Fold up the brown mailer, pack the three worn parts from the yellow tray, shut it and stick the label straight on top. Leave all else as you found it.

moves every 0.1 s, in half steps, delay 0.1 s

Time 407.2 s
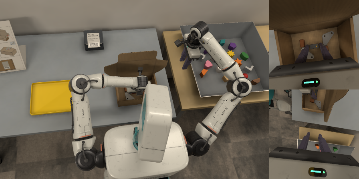C562 R585756425500600500485500599040e631714371 L525812410496595530599500514050e458726374

hold
R466498515e467478508 L501450491
R430496531e436470522 L501400482
R416492536e422478533 L495382476504506498500
R420500536500498500497e425492532 L493388473506516494495
R430520531 L485392470513536489500
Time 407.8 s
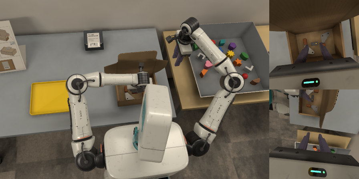C562 R571755431501600500485501599040e615710377 L525791406498595532599498511050e452715367

R443540525502500501500 L477396465521554484491
R468548514 L473398463525560482500
R491548504502500501493 L476398470525562482490
R502542501 L485400494525562482500
R502534501 L495404520525562482500
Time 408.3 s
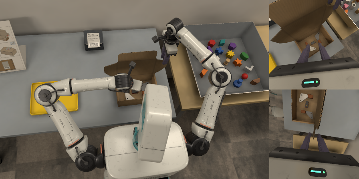C562 R562767435500600500485500599030e612714381 L519760398536583543587486453040e423718353

R500518500 L504406544523564481500
R502506501500500500470 L508408556525564482500
L510410562526562480500
R500500500 L513414564526560480500
L530442571524554484500
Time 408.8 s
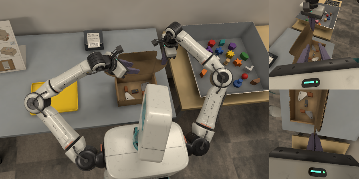C562 R562769435500600500485500599002e613715382 L520737411569566531549490413040e420730357

L553476576520546486500
L571512572513534489500
L579538563510522492500
L569550541508510495500
L554548516
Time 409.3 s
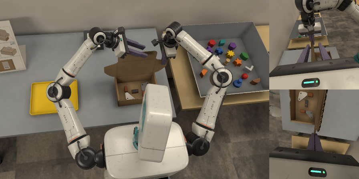C562 R562769435500600500485500599002e612715382 L537737430583554512515499401040e439738372

L532530489502500501500e498506499
L517510468e485498494
L506502459e477502491
L506506459e477506491
L507514460e477506488
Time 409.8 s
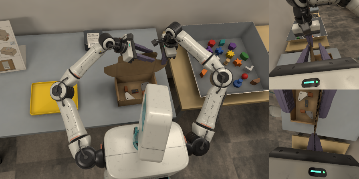C562 R561769435500600501484499599002e613714382 L542741423583554514516501401041e436739371

L507524460
L505532464
L503536472
L499526483
L493508496
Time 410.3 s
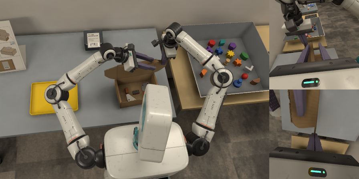C562 R561769435500600501484499599002e613715382 L544746415583554514516501401041e431742368

L471472518496500507500
L444438536495500516500
L415434533492500537500
L390450521491500558500
L374476509492500565500
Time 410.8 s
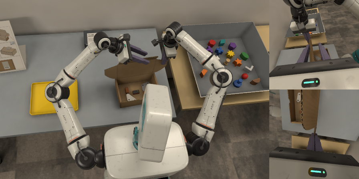C562 R561769435500600500485500599002e612715382 L525734422567574510515500401040e438726368

L365498501491500567500
L359516498490500568500e548434482
L366528495491498567500e535440477
L397558492492498556500e509460477
L435590492492498544500e488488486
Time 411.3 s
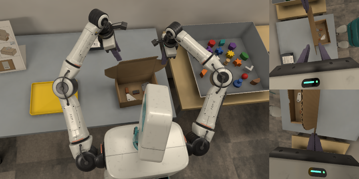C562 R562769435500600500485500599002e613715382 L494738421520598503515500401040e447710362

L466594494496500530500
L487572495498500520500
L495538497
hold
hold
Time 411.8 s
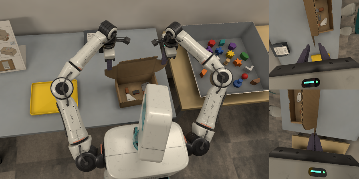C562 R562769435500600500485500599002e613715382 L487756420500600500515500401040e444712362

L500500500
L500506500500500500494
L500538500500492500500
L500566500500486500486
L500562500500490500500
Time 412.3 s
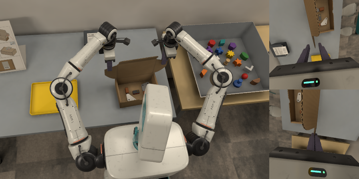C562 R562769435500600500485500599002e613715382 L487762419500600500519500402040e441714363

L500540500500496500461
L500518500
hold
hold
R500500500500504500500 L501504498498496499500
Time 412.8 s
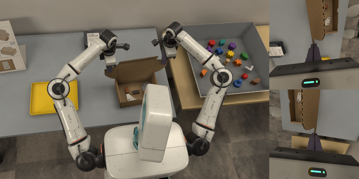C562 R562769435500600500485500599002e613715382 L487769419500600500523500403002e440716363

R500500496500520500500 L502504492500474500500
R500500488500540500500 L505504487500452500500
R498500480500560500500 L509504485500438500500e500484488
R495500474500572500500e510480483 L514504485500430500500e503480488
R491500469502576501500e512476479 L518504485503428499500e503480488
